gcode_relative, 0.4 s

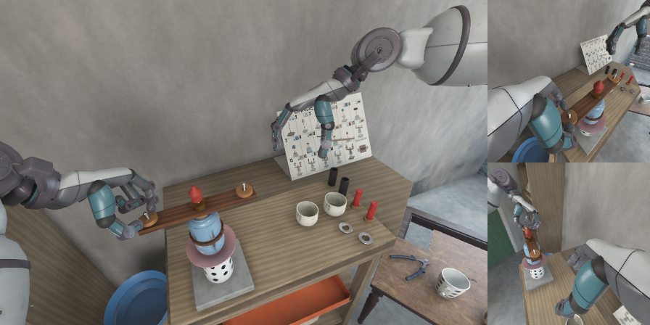R 689 -213 347, -20 38 -90, 88 47 0, 88, tips 21 3 153, 34 112 154, 9 112 154. L 752 165 307, -37 -28 -89, -74 66 11, 17, tips 23 -32 134, 26 -82 135, 9 -56 79. Camera 374 142 652, 69 -41 -59, -57 -82 -10

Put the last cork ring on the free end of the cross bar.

T1 G91 G1 X-0.1 Y-13.9 Z-40.8 A-4.5 B-1.3 C-6.3 S88.7
T2 G91 G1 X0.0 Y0.0 Z0.0 A0.0 B0.0 C0.0 S18.1
T2 M100 (thumb) -0.8 4.5 2.4
T2 M100 (index) -1.0 -7.8 2.5
